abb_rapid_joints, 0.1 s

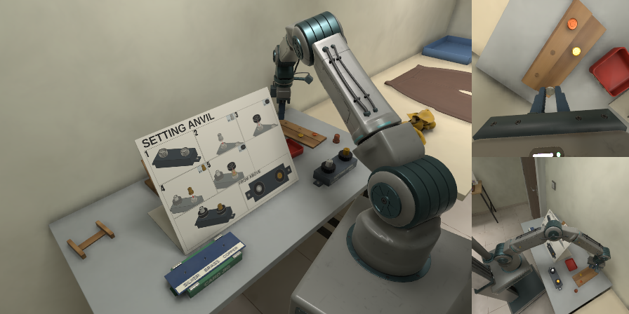R joints 28 56 -21 68 21 60 -85, 564 -408 67, 0 0 -100, -56 83 0, 18. Torso joints 548. Base. Camera 38 530 647, 51 -63 -59, -79 -61 -2
MoveAbsJ [27.7,55.8,-21.5,67.6,20.5,60.2,-84.6], vmax, fine, tool0;
g_MoveTo 18.4;
Set_torso [548.4];
Set_base [0.0,0.0,0.0];

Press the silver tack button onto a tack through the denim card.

MoveAbsJ [25.7,49.9,-23.6,70.9,20.1,63.1,-84.7], vmax, fine, tool0;
g_MoveTo 0.0;
Set_base [-0.1,0.0,0.0];
